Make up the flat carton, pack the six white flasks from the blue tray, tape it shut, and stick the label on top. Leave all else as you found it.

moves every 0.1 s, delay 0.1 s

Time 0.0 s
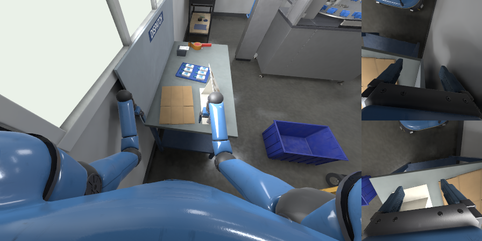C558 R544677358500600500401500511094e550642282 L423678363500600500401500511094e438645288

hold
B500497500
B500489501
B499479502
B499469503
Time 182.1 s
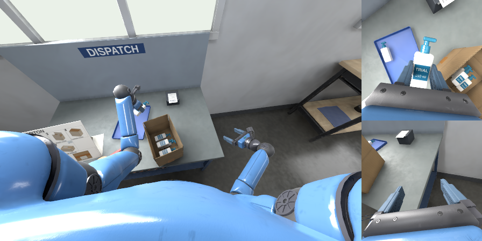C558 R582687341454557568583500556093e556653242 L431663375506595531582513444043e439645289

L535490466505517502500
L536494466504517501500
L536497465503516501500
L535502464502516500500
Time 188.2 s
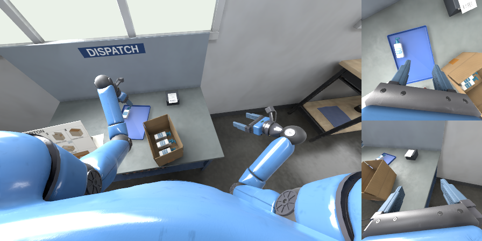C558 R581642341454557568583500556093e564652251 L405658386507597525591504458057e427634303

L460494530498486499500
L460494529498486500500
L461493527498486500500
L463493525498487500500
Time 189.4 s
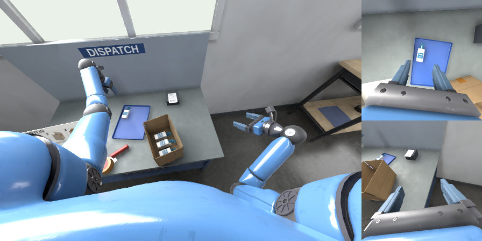C558 R582642341454557568583500556093e564652251 L377654406501598519600500491057e411605323

hold
hold
hold
R500502500 L500502500
R500507500e500506500 L500506500e500505501
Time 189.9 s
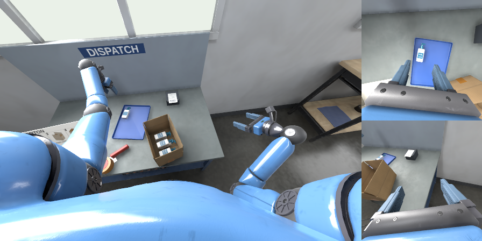C558 R582642341454557568583500556093e564652251 L377654406501598519600500491057e411605323

R500512500e500513500 L500511500e500512501
R500516500e500518500 L500517500e500517500
R500520500e499520499 L500521500e500519500
R500525500e498521497 L500525500e500520500
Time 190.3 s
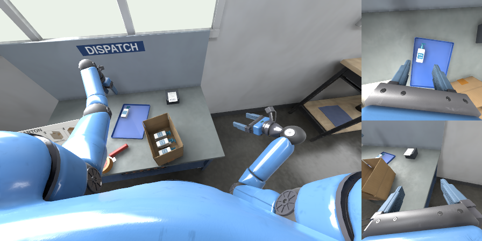C558 R582642342454557568583500556093e564652251 L377655406501598519600500491057e411605323

R500523499e498520498 L500523500e500520500
R500519499e500520499 L500519500e500519500
R500519500e500520500 L500518500e500519500
R500520500e500520500 L500519500e500520500
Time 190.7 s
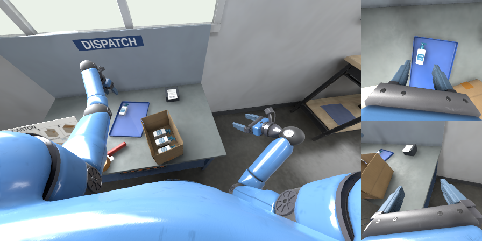C558 R582643341454557568583500556093e564653251 L377656406501598519600500491057e411606323

R500519500e500520500 L500519500e500520500
R500519500e500520500 L500520500e500520500
R500519500e500520500 L500519499e500520500
R500519499e500520500 L500519499e500520500
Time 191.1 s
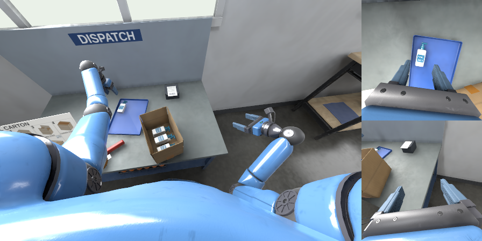C558 R582644341454557568583500556093e563652251 L377656406501598519600500491057e411605323

R500519499e500520500 L500518500e500519500
R500519500e500520500 L500519500e500519500
R500519500e500520500 L500519500e500519500
R500519500e500520500 L500520500e500520500
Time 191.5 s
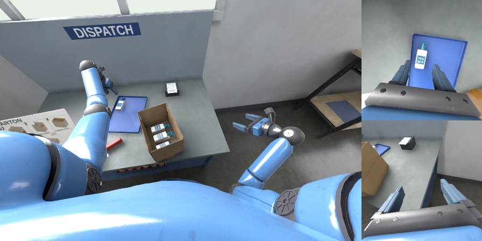C558 R582644341454557568583500556093e563652251 L377656406501598519600500491057e411605323

R500519500e500520500 L500519500e500520500
R500519500e500520500 L500519500e500520500
R500520500e500520500 L500519499e500520500
R500519500e500520500 L500518499e500519500
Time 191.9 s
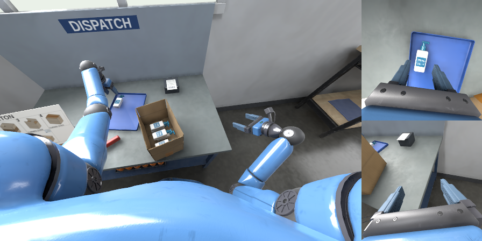C558 R582643341454557568583500556093e563652251 L377656406501598519600500491057e411605323

R500518499e500519500 L500518500e500519500
R500515499e501519502 L500516500e500518501
R500511500e503517503 L500511500e500516501
R500505500e502510502 L500505500e500509501
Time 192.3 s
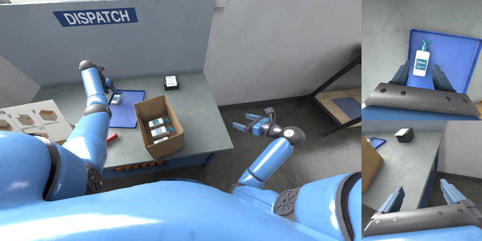C558 R582643341454557568583500556093e564652251 L377656406501598519600500491057e411605323

hold
hold
hold
R500501500
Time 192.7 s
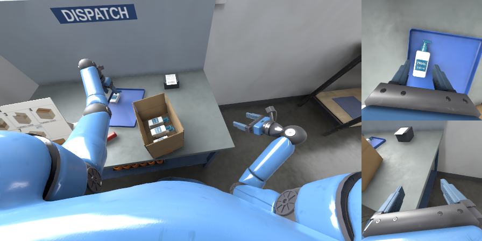C558 R581641341454557568583500556093e564652251 L377654406501598519600500491057e411605323

hold
L501507500
L502519500500499500500
L501526500
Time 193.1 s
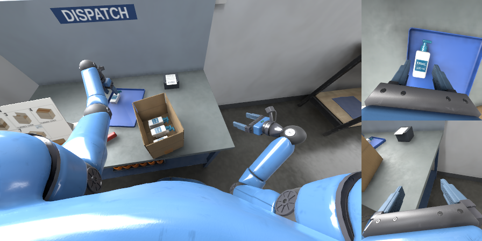C558 R581642341454557568583500556093e564652251 L377657406501598519600500491057e411605323

L500526500
L500521500
L500515500
L500508500
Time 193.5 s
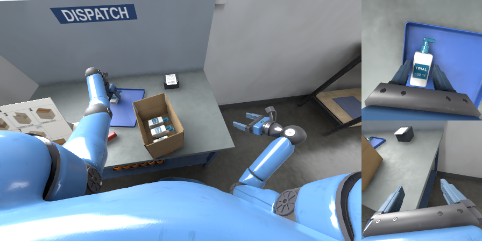C558 R582642341454557568583500556093e564652251 L377667406501598519600500492057e411606323

hold
hold
L500500499500500500477
hold
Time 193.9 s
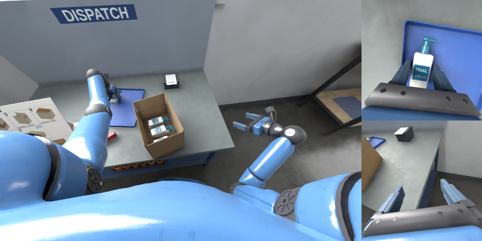C558 R581642341454557568583500556093e564652251 L377669406501598519600500492057e411606323

hold
L500499500
hold
hold
L500498500
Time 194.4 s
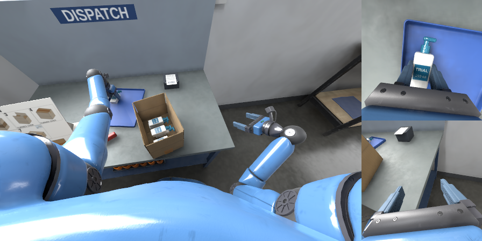C558 R581642341454557568583500556093e564652251 L377669406501598519600500492043e411606323

L500491500
L500482500
L500472500
L500468500
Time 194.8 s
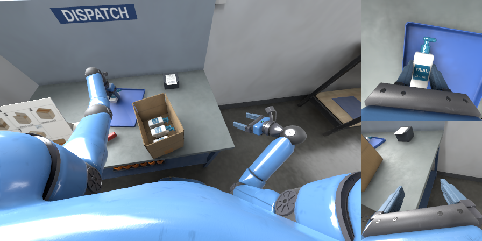C558 R581642341454557568583500556093e564652251 L377663406501598519600500492043e411606323

L500479500
hold
hold
hold
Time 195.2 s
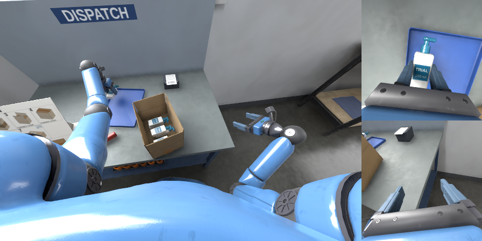C558 R581642341454557568583500556093e564652251 L377656406501598519600500492043e411605323

L500499499
R500496499e500497500 L500496499e500497500
R500491500e500492500 L500492500e500491500
R500486500e500486500 L500486500e500485501
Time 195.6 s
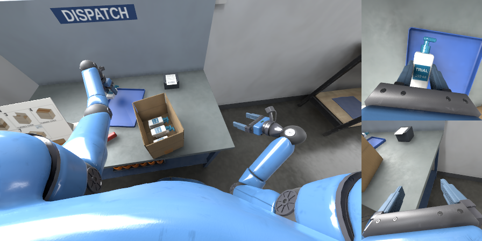C558 R581642341454557568583500556093e564652251 L377656406501598519600500492043e411605323

R500482500e500482500 L500481499e500481500
R500478499e501479501 L500477499e500479500
R500474499e502479502 L500474499e500478501
R501474500e502479502 L501475500e500478501
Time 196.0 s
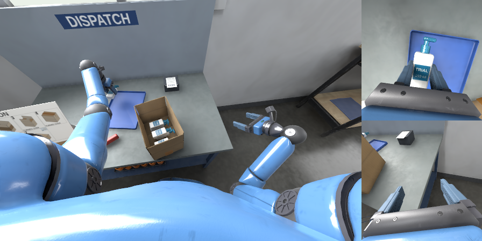C558 R581641341454557568583500556093e564652252 L377655406501598519600500492043e411605323

R501478500e501479501 L501478500e500478501
R500480500e499480499 L500480500e500479500
R499480500e500480500 L500479500e499479500
R500480500e500480500 L500480499e500479500
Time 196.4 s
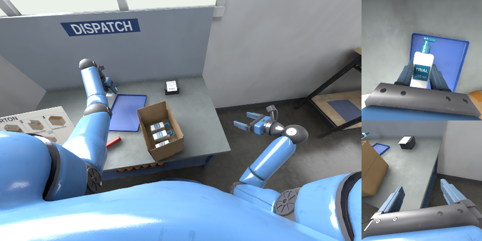C558 R582640341454557568583500556093e565652252 L377654406501598519600500492043e411605323

R500478499e500479500 L500478499e500479500
R500479499e500479499 L500479500e500478500
R500480500e500479500 L500479500e500478500
R500480500e500479500 L500479500e500479500
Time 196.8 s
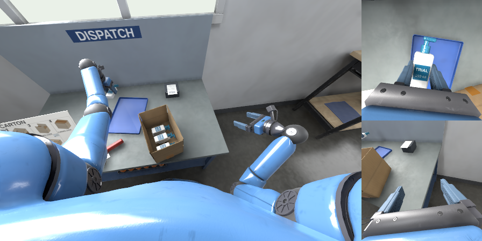C558 R581640341454557568583500556093e565652252 L377654406501598519600500492043e411605323

R500478500e501479501 L500478499e500479500
R500478500e500479500 L500479499e500479500
R500479500e500479500 L500479500e500478500
R500479499e500479500 L500478500e500478501
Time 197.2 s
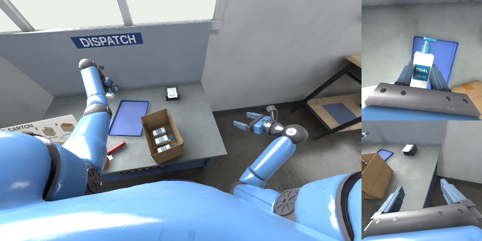C558 R582640341454557568583500556093e565652252 L377654406501598519600500492043e411605323

R500479499e500479500 L500478500e500479500
R500479500e500479500 L500479500e500479500
R500481500e499480499 L500481499e500479500
R500485500e498480497 L500485499e500480500
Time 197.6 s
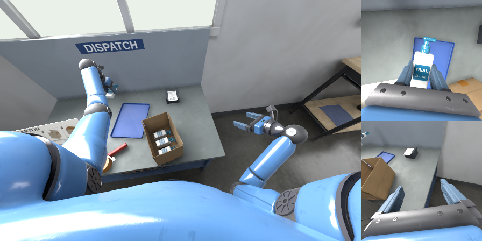C558 R581640341454557568583500556093e565652252 L377654406501598519600500492043e411605323

R500491499e498487498 L500491499e500486500
L500496500
R500499500
hold
